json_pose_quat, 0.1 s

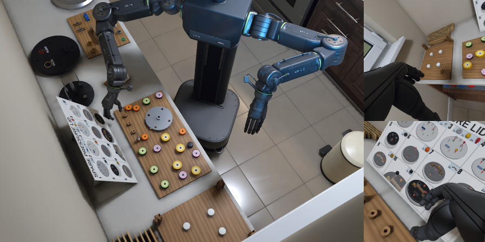R 541 -307 98, 11 27 -96, 92 -39 0, 41, tips 12 12 105, 20 65 106, 5 66 105, -9 34 55, -18 33 50. L 482 278 316, 0 0 -100, -100 0 0, 81, tips 13 10 103, 18 -89 104, 3 -90 105, -11 -90 102, -24 -88 86. Base. Camera 1185 221 1515, -45 -14 -88, -34 94 2
{"right": {"position": [0.541, -0.307, 0.098], "rotation": [0.081, -0.824, -0.547, -0.122], "gripper": 0.041, "thumb": [0.012, 0.012, 0.105], "index": [0.020, 0.065, 0.106], "middle": [0.005, 0.066, 0.105], "ring": [-0.009, 0.034, 0.055], "little": [-0.018, 0.033, 0.050]}, "left": {"position": [0.482, 0.278, 0.316], "rotation": [0.000, 0.707, -0.707, -0.001], "gripper": 0.081, "thumb": [0.013, 0.010, 0.103], "index": [0.018, -0.089, 0.104], "middle": [0.003, -0.090, 0.105], "ring": [-0.011, -0.090, 0.102], "little": [-0.024, -0.088, 0.086]}, "base": [0.000, 0.000, 0.000]}

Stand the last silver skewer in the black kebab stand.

{"right": {"position": [0.573, -0.238, 0.083], "rotation": [0.089, -0.789, -0.596, -0.117], "thumb": [0.012, 0.013, 0.105], "index": [0.020, 0.066, 0.106], "little": [-0.017, 0.033, 0.050]}}
